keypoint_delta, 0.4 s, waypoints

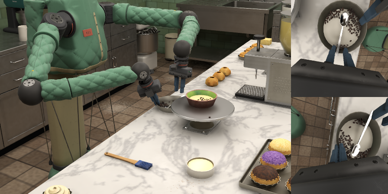R 37 757 1806, 36 89 29, 93 -33 -16, 3. L 152 708 1842, -7 100 -7, -74 0 67, 25. Camera 785, -1 37 93, 100 2 0

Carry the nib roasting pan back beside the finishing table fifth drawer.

R476468494508498496499501497 L471435554483500515515500485
